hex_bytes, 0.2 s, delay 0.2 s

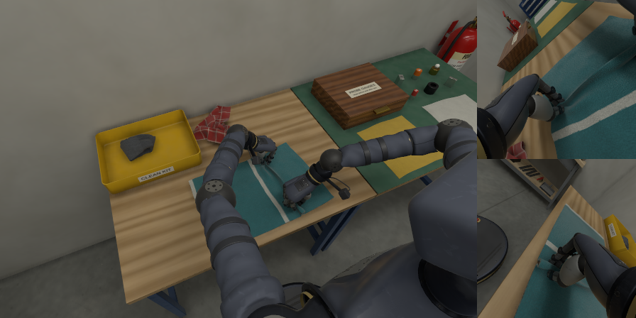R 178 859 418, -3 100 -1, -92 -3 -40, 9, tips 14 22 124, 23 45 124, 4 46 125, -10 40 61, -21 39 55. L 95 858 614, 3 100 2, -91 4 -41, 1, tips 15 -34 125, 24 -51 126, 7 -50 126, -10 -40 61, -21 -40 55. Base. Camera 875, -1 81 59, 100 1 0

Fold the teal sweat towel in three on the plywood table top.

7F79046E1800800800FFF8008008008008008008008008008008008007FC80E7F17F98F06D3800800800FF18008008008008008008008008008008008007FC7F57EF800800800
